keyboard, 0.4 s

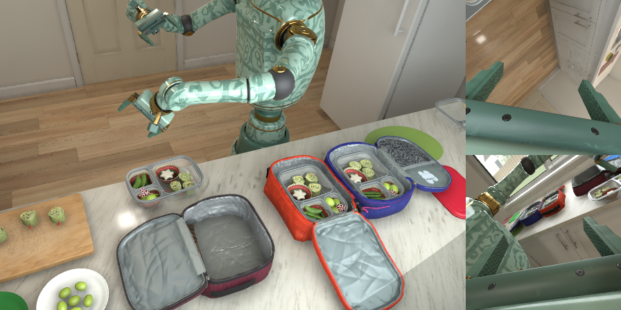R -222 709 1440, 63 7 -78, -74 36 -56, 110. L -252 779 989, -63 71 30, -71 -69 15, 110. Camera 974, 4 67 74, 100 -6 0

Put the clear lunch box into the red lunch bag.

L> d22 f33 s57 k10 q18 l20
